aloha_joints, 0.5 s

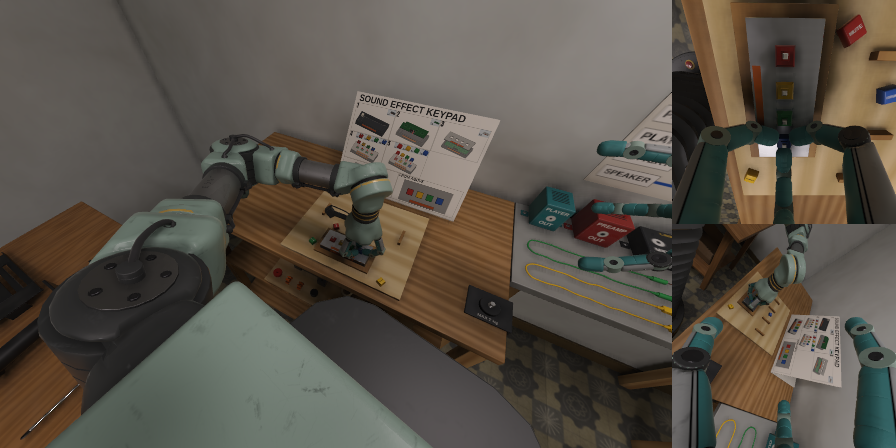R joints 69 46 -39 106 141 -89 61, 480 -107 340, 6 87 -49, 91 16 39, 142, tips 0 -82 147, 71 41 147, -71 41 147. L joints 70 48 -82 121 -142 111 76, 412 211 31, 1 1 -100, 77 64 1, 14, tips 0 15 132, 13 -8 133, -13 -7 133. Torso joints 298. Base. Camera 87 46 569, 51 39 -76, 60 -80 0
[1.218, 0.829, -1.437, 2.107, -2.477, 1.930, 1.329, 0.10, 0.000, 0.015, 0.132, 0.013, -0.008, 0.133, -0.013, -0.007, 0.133, 1.210, 0.800, -0.679, 1.845, 2.461, -1.553, 1.071, 1.00, 0.000, -0.082, 0.147, 0.071, 0.041, 0.147, -0.071, 0.041, 0.147, 0.298, 0.000, 0.000, 0.000]

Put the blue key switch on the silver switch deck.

[1.222, 0.835, -1.429, 2.118, -2.471, 1.932, 1.330, 0.00, 0.000, 0.008, 0.129, 0.002, -0.001, 0.126, -0.003, -0.001, 0.126, 1.210, 0.803, -0.677, 1.852, 2.461, -1.551, 1.074, 1.00, 0.000, -0.082, 0.147, 0.071, 0.041, 0.147, -0.071, 0.041, 0.147, 0.298, 0.000, 0.000, 0.000]
